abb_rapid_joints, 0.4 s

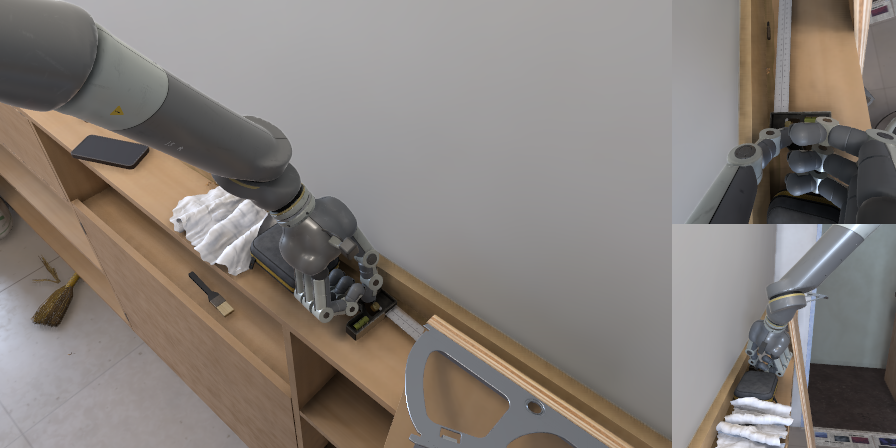R joints -100 44 -1 96 -65 41 -133, 80 666 36, 43 35 -83, 3 -93 -37, 0, tips 0 2 177, 30 14 132, 0 15 132, -30 14 132. Torso joints 851. Camera 433 315 683, -54 45 -71, 64 77 0
MoveAbsJ [-100.2,43.5,-0.7,96.2,-65.2,41.2,-133.2], vmax, fine, tool0;
g_MoveTo 0.0;
Set_thumb [0.0,1.7,176.9];
Set_index [30.3,14.2,132.3];
Set_middle [0.0,14.7,132.2];
Set_ring [-30.3,14.2,132.3];
Set_torso [851.3];

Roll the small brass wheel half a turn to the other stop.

MoveAbsJ [-92.1,41.0,5.3,97.3,-59.6,37.1,-138.2], vmax, fine, tool0;
Set_thumb [0.0,-0.3,177.4];
Set_index [30.3,14.2,132.2];
Set_middle [0.0,14.9,132.4];
Set_ring [-30.3,14.2,132.2];
